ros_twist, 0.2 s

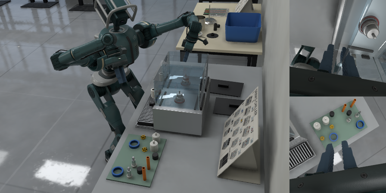R 482 -346 375, 49 -14 -86, 17 -95 25, 18. L 455 165 283, -22 -14 -96, 50 -87 2, 18. Base. Camera 1569 -1163 1158, -63 55 -55, 69 72 -7

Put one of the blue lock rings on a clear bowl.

right_twist: {linear: {x: 0.015, y: -0.004, z: -0.055}, angular: {x: 0.06, y: 0.08, z: 0.04}}
right_gripper: {position: 0.023}
left_twist: {linear: {x: 0.000, y: 0.000, z: 0.060}, angular: {x: 0.00, y: 0.00, z: 0.00}}
left_gripper: {position: 0.018}
cmd_vel: {linear: {x: 0.000, y: 0.000}, angular: {z: 0.00}}
